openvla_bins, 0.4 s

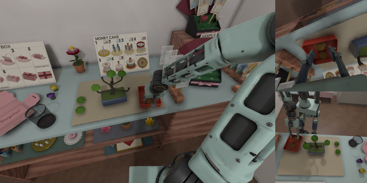R 81 42 725, -4 31 95, -99 9 -7, 57. Camera 618, 0 -70 -72

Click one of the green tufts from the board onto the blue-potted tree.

119 118 105 128 128 128 123
